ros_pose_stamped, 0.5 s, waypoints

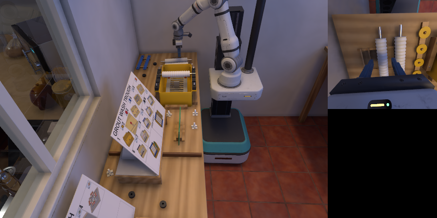R -189 -357 87, 0 1 -100, 100 7 1, 52. Base. Camera 1406 -283 964, -73 -11 -67, -8 99 -8
pose: {position: {x: -0.1891, y: -0.3571, z: 0.0869}, orientation: {x: -0.680, y: -0.733, z: -0.006, w: 0.002}}
gripper: {position: 0.0519}
base: {forward: 0.0000, left: 0.0000, turn_left: 0.000}

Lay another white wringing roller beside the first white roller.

pose: {position: {x: -0.1904, y: -0.3589, z: 0.0312}, orientation: {x: -0.677, y: -0.736, z: -0.005, w: 0.002}}
